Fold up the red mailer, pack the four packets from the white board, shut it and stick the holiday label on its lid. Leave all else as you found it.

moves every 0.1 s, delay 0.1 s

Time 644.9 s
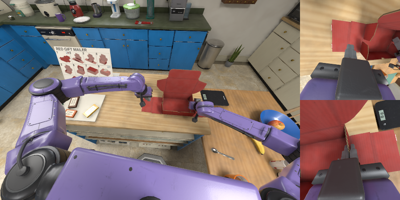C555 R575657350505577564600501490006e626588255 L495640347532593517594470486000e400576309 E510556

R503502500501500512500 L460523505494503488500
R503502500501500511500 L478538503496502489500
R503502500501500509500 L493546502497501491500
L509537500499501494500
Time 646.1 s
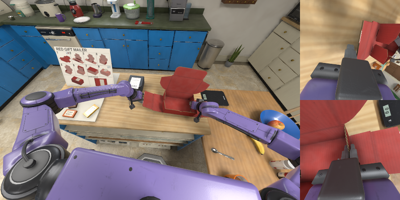C555 R576657350497576565599511490006e627587252 L491652349552585511585451483000e392583302 E510556

R498502501500500491500 L524474508511500497515
R499502500500500494500 L523480508509501495500
R499502500 L523486508507502493526e506505504
L523494506504503491500
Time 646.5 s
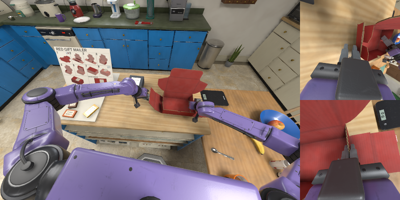C555 R575657350505576564600501491006e625588255 L500643351554581522584450477014e395581305 E510556

L524501503501504490514
L525503500
R499502500500500500500 L527501499
L528499498500500499500
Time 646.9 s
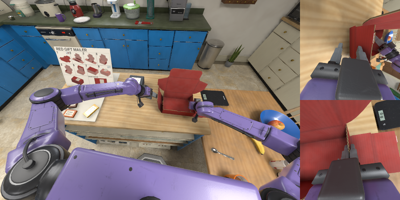C555 R576656350507576564600499490006e626588256 L509641353564574522577442472045e400584308 E510556

R500502500 L528499498e520505511
L526502498
L524504498
L517504498
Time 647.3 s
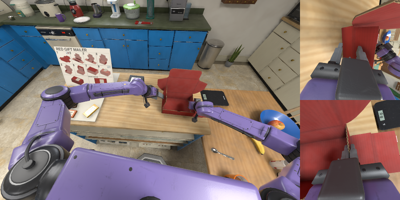C555 R575656350507576564599499490006e625588256 L518641352564574522576442472045e405585311 E510556

hold
hold
hold
hold
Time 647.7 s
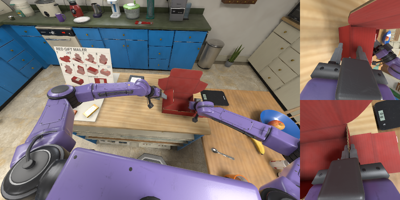C555 R576656350506576564600500490006e625588256 L521642352564574522576442472045e409586313 E510556

hold
hold
L510505500500501504500
L518509500501502508500
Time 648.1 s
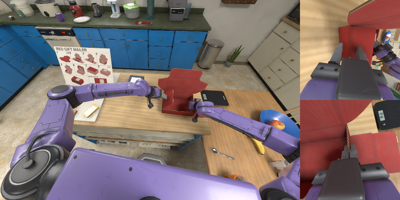C555 R576656350506576564600500490006e626588256 L522642352564574522576442472045e409586313 E510556

L520510500501500513500
L514509500502496516500e534493513
L507507501504493519500e531490511
L502508502507492520495
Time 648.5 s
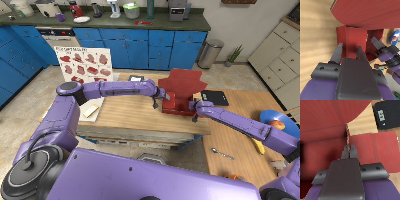C555 R576656350507576564599500490007e625588256 L527644352554581523583452471045e418584317 E510556

L501512502511491521500
L500516503515490522500
L499520503517488521500
L498523504518488518493e542503502
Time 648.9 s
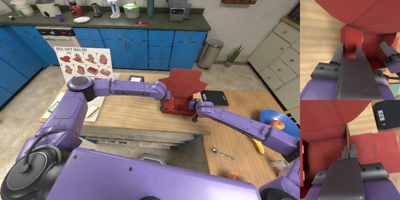C555 R576656350507576564599500490007e625588256 L528647352531588537594477477041e430580320 E510556

L496525504516491513500e532510499
L496526503513494508497e523513498
L495522503508497505500e513510498
L495517503503499504493e505509498
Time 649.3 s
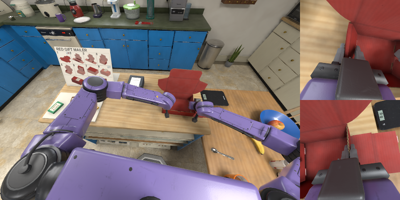C555 R576656350507576564600500490007e625588256 L526655353509581558599499486033e443582320 E510556

L493507503501500505500e502503499
L492504502500500506490
L493502502501500505490
L496502502501500503490
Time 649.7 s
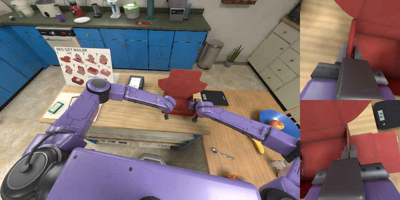C555 R576657350507576564600500490007e625588256 L525657354505581559599504487021e444583320 E510556

L497502502501500502490
L497502502501500503490
L498502502501499503491
L498503502501499504492
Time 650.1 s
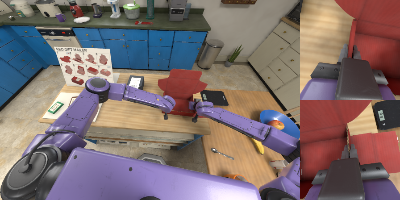C555 R576657350507576564600500490007e625588256 L524657353505581558599503486016e443583320 E510556

L498505502501499503492
L499508502501500503492
L499511502
L499513502501499503506
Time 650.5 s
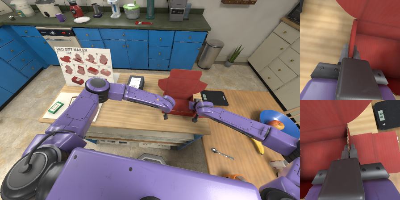C555 R576657350507576564600500490007e626588256 L524657354505581558599503486013e443583321 E510556

hold
hold
hold
hold
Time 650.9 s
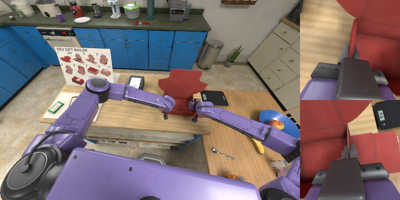C555 R576657350507576564600500490007e626588257 L524658354505581558599504486014e444583321 E510556

hold
hold
hold
hold
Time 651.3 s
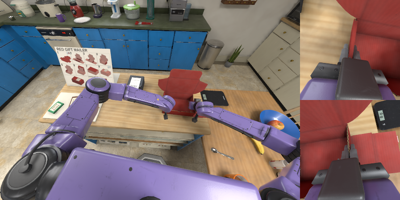C555 R576657350507576564600500490007e626588257 L524658354505581558599504486014e444583321 E510556

hold
hold
R499502501500500500517 L500507502
R499499501498500500500 L500503502
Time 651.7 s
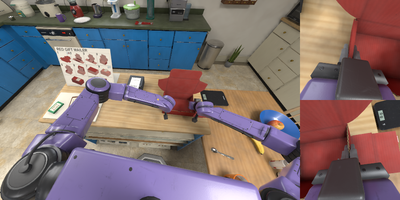C555 R576657350507576564600500490007e626588257 L524658354505581558599504486014e444583321 E510556

R501481500491501501500 L500502502
R505460498483502502500e502480506
R511449493478501505500e503475504
R516454487477499508496
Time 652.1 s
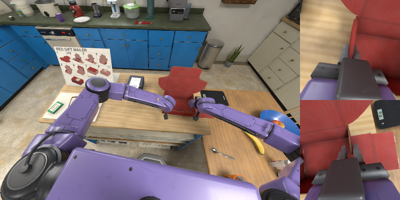C555 R576649349507584554599500488024e626583257 L524657353505582558599504486014e443582320 E510556

R529470480479497513500
R541486475481495517488
R552499475485494520500
R557504479489495520495
